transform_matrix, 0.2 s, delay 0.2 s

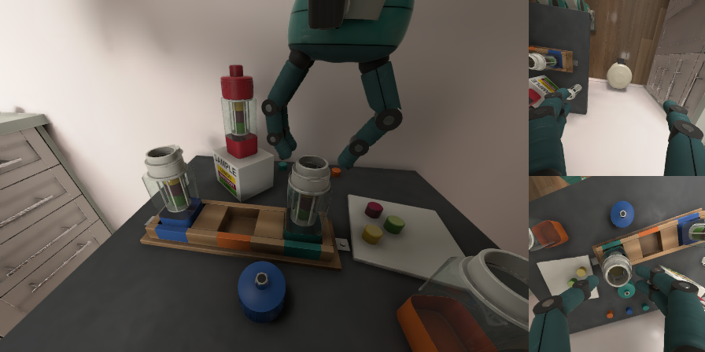R 390 -43 169, 2 3 -100, 35 94 4, 51, tips 0 -35 145, 12 34 147, -12 34 146. L 439 421 317, 1 0 -100, -1 100 0, 126, tips 0 75 145, 12 -74 147, -12 -74 147. Base. Head 4 33. Camera 197 6 255, 84 5 -55, 6 -100 0
right matrix: -0.937 0.348 0.021 0.390 0.348 0.937 0.033 -0.043 -0.008 0.038 -0.999 0.169; gripper: 0.051; thumb: 0.000 -0.035 0.145; index: 0.012 0.034 0.147; middle: -0.012 0.034 0.146
left matrix: -1.000 -0.008 0.006 0.439 -0.008 1.000 -0.003 0.421 -0.006 -0.003 -1.000 0.317; gripper: 0.126; thumb: 0.000 0.075 0.145; index: 0.012 -0.074 0.147; middle: -0.012 -0.074 0.147
base: 0.000 0.000 0.000
head: 0.063 0.577

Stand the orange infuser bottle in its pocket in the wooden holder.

right matrix: -0.937 0.348 0.021 0.395 0.348 0.937 0.032 -0.108 -0.009 0.037 -0.999 0.204; gripper: 0.052; middle: -0.012 0.034 0.147
left matrix: -1.000 -0.008 0.007 0.439 -0.008 1.000 -0.003 0.421 -0.007 -0.003 -1.000 0.317
